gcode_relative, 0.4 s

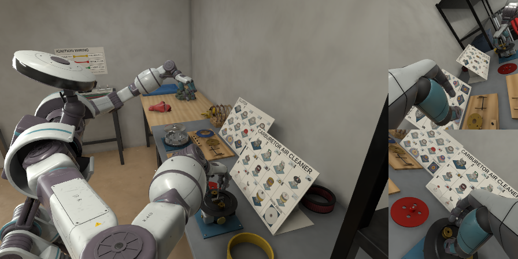R 614 -235 139, 10 2 -99, 96 28 10, 42, tips 22 27 153, 34 90 155, 9 90 155. L 748 447 309, 18 -34 -92, -44 81 -39, 12, tips 22 -35 153, 23 -81 155, 9 -54 92. Base. Camera 276 -925 774, 31 85 -43, 94 -35 -1

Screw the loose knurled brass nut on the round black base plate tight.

T1 G91 G1 X-3.1 Y8.4 Z-1.3 A0.1 B0.3 C11.0 S42.0
T2 G91 G1 X0.0 Y0.0 Z0.0 A0.0 B0.0 C0.0 S12.5
